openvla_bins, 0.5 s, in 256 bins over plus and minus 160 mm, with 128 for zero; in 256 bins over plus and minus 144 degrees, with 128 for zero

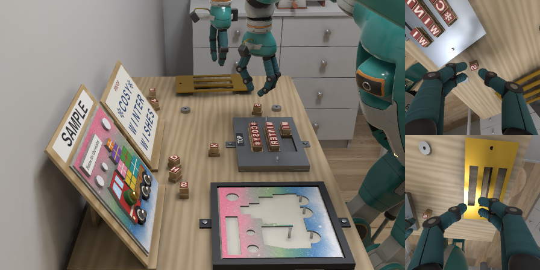R 48 -215 1314, 0 87 49, -18 -48 86, 20, tips 0 -19 146, 12 18 147, -12 18 147. L 137 -119 1188, 2 87 49, -79 -28 55, 20, tips 0 19 145, 12 -18 146, -12 -18 147. Base. Camera 1408, -1 -87 -49

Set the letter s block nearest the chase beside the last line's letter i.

128 128 128 128 128 128 41 128 128 128 128 128 128 128 128 128 128 133 138 128 128 128 41 128 128 128 128 128 128 128 128 128 128 128 128
